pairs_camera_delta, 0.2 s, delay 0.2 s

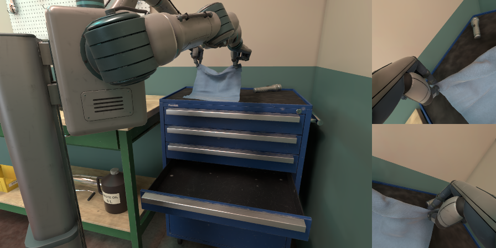R 247 -283 1056, 7 72 69, 67 -55 51, 0, tips 13 40 122, 22 49 119, 7 32 70, -8 29 64, -17 31 56. L 68 -328 1206, 8 93 35, -65 31 -70, 0, tips 14 -43 119, 17 -57 121, 7 -32 70, -8 -29 64, -17 -31 56. Camera 606, -2 -95 -30

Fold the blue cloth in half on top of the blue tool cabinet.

R: position x=+0 y=-5 z=+1 rotation rx=+1.0 ry=+0.1 rz=-0.5 grip=+1 thumb thumb_x=+3 thumb_y=+15 thumb_z=-6 index index_x=-2 index_y=-12 index_z=-6 middle middle_x=+0 middle_y=+0 middle_z=+0 ring ring_x=+0 ring_y=-1 ring_z=-2 little little_x=+0 little_y=+0 little_z=+1 | L: position x=+6 y=-2 z=+5 rotation rx=+0.5 ry=+0.5 rz=+0.1 thumb thumb_x=+5 thumb_y=-22 thumb_z=-12 index index_x=+5 index_y=+27 index_z=-12 middle middle_x=+0 middle_y=+0 middle_z=+0 ring ring_x=+0 ring_y=+0 ring_z=-2 little little_x=+0 little_y=+0 little_z=+1
